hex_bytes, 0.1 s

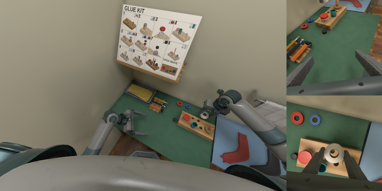R 456 674 307, 4 99 10, 91 0 -42, 57. L 15 681 238, 76 65 7, 10 0 -100, 127. Base. Head 6 54. Camera 800, 0 81 58, 100 0 0

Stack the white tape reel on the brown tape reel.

79A88F7E58097FA83C957800800800800800800020800800800800800
